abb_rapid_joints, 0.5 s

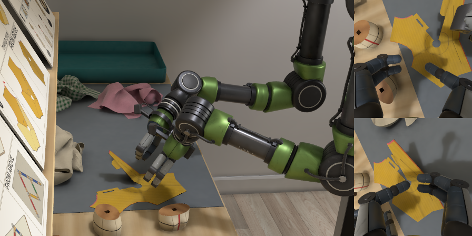R joints -9 -7 106 47 -57 97, 531 -72 62, 46 14 -88, -26 -92 -29, 13, tips 0 -14 127, 12 16 129, -12 15 129. L joints -19 -6 111 32 -80 82, 489 42 67, 48 0 -88, -28 -95 -15, 43, tips 0 31 130, 12 -29 131, -12 -29 131. Torso joints 612. Base. Camera 507 1333 828, -5 -91 -41, -100 2 6
T_ROB_R: MoveAbsJ [-8.9,-7.5,105.8,47.1,-57.0,97.5], vmax, fine, tool0;
T_ROB_R: g_MoveTo 12.5;
T_ROB_R: Set_thumb [0.0,-14.3,127.0];
T_ROB_R: Set_index [11.5,15.6,128.9];
T_ROB_R: Set_middle [-11.5,15.0,129.2];
T_ROB_L: MoveAbsJ [-19.2,-6.0,110.5,31.5,-80.1,82.1], vmax, fine, tool0;
T_ROB_L: g_MoveTo 43.2;
T_ROB_L: Set_thumb [0.0,31.2,129.5];
T_ROB_L: Set_index [11.5,-29.0,130.9];
T_ROB_L: Set_middle [-11.5,-29.0,130.9];
Set_torso [612.1];
Set_base [0.0,0.0,0.0];

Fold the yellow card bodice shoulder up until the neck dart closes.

T_ROB_R: MoveAbsJ [-7.4,-5.4,97.6,52.2,-60.2,103.4], vmax, fine, tool0;
T_ROB_R: g_MoveTo 11.3;
T_ROB_R: Set_thumb [0.0,-14.8,129.8];
T_ROB_R: Set_index [11.5,14.2,130.6];
T_ROB_R: Set_middle [-11.5,13.7,130.8];
T_ROB_L: MoveAbsJ [-8.7,15.0,89.2,41.3,-102.3,83.5], vmax, fine, tool0;
T_ROB_L: g_MoveTo 47.8;
T_ROB_L: Set_thumb [0.0,33.5,129.2];
T_ROB_L: Set_index [11.5,-31.6,130.8];
T_ROB_L: Set_middle [-11.5,-31.6,130.8];
Set_base [0.2,-0.1,0.0];
